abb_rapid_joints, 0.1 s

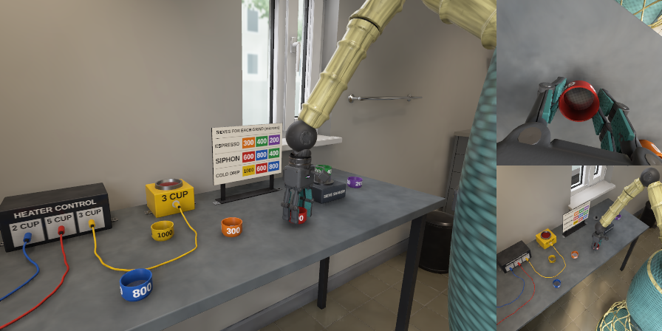R joints 133 21 17 121 -65 -29 54, 617 -199 33, 1 0 -100, -8 100 0, 56. Torso joints 640. Base. Camera 125 423 376, 73 -64 -24, -66 -75 0
MoveAbsJ [132.6,20.8,17.3,121.3,-65.1,-29.4,54.0], vmax, fine, tool0;
g_MoveTo 56.4;
Set_torso [639.6];
Set_base [0.0,0.0,0.0];

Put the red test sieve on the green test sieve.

MoveAbsJ [135.7,25.0,17.8,121.1,-62.9,-34.0,49.4], vmax, fine, tool0;
g_MoveTo 46.6;
Set_torso [640.9];
